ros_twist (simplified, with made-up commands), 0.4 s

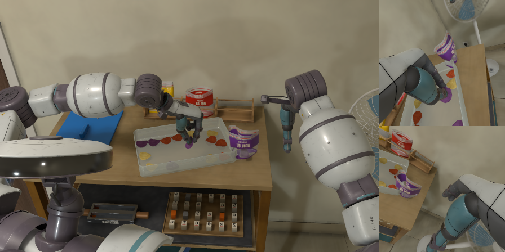R 741 -373 227, 0 0 -100, 98 20 0, 119, tips 21 -14 152, 30 130 154, 6 130 155. L 739 -53 127, 2 -5 -100, -74 67 -5, 0, tips 21 -49 153, 25 -67 155, 9 -55 82. Camera -256 -485 947, 75 33 -58, 38 -93 -4

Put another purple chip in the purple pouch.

right_twist: {linear: {x: 0.000, y: 0.000, z: 0.000}, angular: {x: 0.00, y: 0.00, z: 0.00}}
right_gripper: {position: 0.119}
right_thumb: {thumb_x: 0.000, thumb_y: 0.000, thumb_z: 0.000}
right_index: {index_x: 0.000, index_y: 0.000, index_z: 0.000}
right_middle: {middle_x: 0.000, middle_y: 0.000, middle_z: 0.000}
left_twist: {linear: {x: 0.015, y: -0.045, z: 0.052}, angular: {x: -0.42, y: -0.24, z: 0.52}}
left_gripper: {position: 0.000}
left_thumb: {thumb_x: 0.000, thumb_y: 0.000, thumb_z: 0.000}
left_index: {index_x: 0.000, index_y: 0.000, index_z: 0.000}
left_middle: {middle_x: 0.000, middle_y: 0.000, middle_z: 0.000}
